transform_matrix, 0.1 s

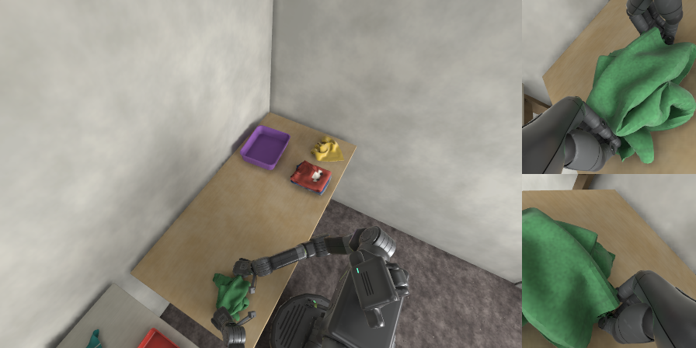R 462 29 16, 0 0 -100, 98 22 0, 0, tips 16 43 124, 21 55 126, 3 44 124, -13 47 121, -28 49 109. L 419 222 15, 0 0 -100, -94 33 -1, 0, tips 14 -46 123, 22 -48 125, 5 -46 125, -12 -47 121, -28 -49 109. Base. Camera 178 327 1383, 30 -52 -80, -86 -51 0
right matrix: -0.218 0.976 0.004 0.462 0.976 0.218 0.002 0.029 0.001 0.004 -1.000 0.016; gripper: 0.000; thumb: 0.016 0.043 0.124; index: 0.021 0.055 0.126; middle: 0.003 0.044 0.124; ring: -0.013 0.047 0.121; little: -0.028 0.049 0.109
left matrix: -0.330 -0.944 0.004 0.419 -0.944 0.330 -0.003 0.222 0.002 -0.005 -1.000 0.015; gripper: 0.000; thumb: 0.014 -0.046 0.123; index: 0.022 -0.048 0.125; middle: 0.005 -0.046 0.125; ring: -0.012 -0.047 0.121; little: -0.028 -0.049 0.109
base: 0.000 0.000 0.000

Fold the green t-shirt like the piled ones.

right matrix: -0.218 0.976 -0.001 0.462 0.976 0.218 -0.003 0.028 -0.003 -0.002 -1.000 0.013; thumb: 0.019 0.075 0.107; index: 0.019 0.034 0.116; middle: 0.005 0.038 0.120
left matrix: -0.330 -0.944 0.000 0.418 -0.944 0.330 -0.001 0.223 0.001 0.000 -1.000 0.012; thumb: 0.019 -0.072 0.108; index: 0.019 -0.030 0.116; middle: 0.005 -0.037 0.120; ring: -0.012 -0.046 0.121
